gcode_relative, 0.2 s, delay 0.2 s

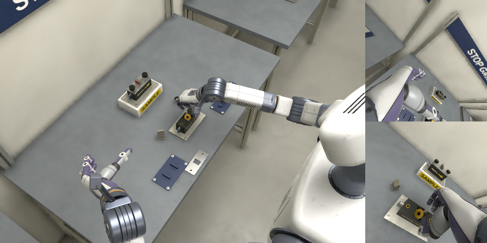R 605 -275 79, 1 0 -100, 100 0 1, 21, tips 16 22 107, 17 72 108, 6 43 74, -10 40 66, -21 39 60. L 554 182 443, 40 -88 -25, -79 -47 39, 96, tips 15 12 123, 21 -106 124, 4 -106 125, -13 -107 122, -28 -104 102. Camera 168 422 1175, 32 -48 -82, -84 -55 0

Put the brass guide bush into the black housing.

T1 G91 G1 X0.0 Y0.1 Z-0.9 A0.0 B0.0 C1.3 S20.8
